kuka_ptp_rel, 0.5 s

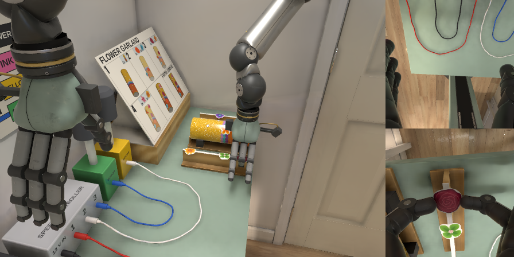R joints 46 55 -96 106 -52 -34 39, 331 -273 45, 0 0 -100, -2 100 0, 27, tips 0 -25 128, 23 94 136, 0 19 130, -23 98 133. L joints 101 30 -114 98 -70 7 -113, 537 159 307, 0 0 -100, 0 -100 0, 126, tips 0 76 145, 23 -74 147, 0 -74 147, -23 -74 147. Torso joints 946. Base. Camera 310 404 556, 21 -83 -52, -97 -25 0

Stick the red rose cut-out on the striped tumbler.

R: PTP_REL {A1 0.23, A2 0.11, A3 0.16, A4 0.56, A5 -0.62, A6 -0.09, A7 0.57}
R: GRIP(23.7)
R: SET_ring({ring_x 0.0, ring_y 0.2, ring_z 0.2})
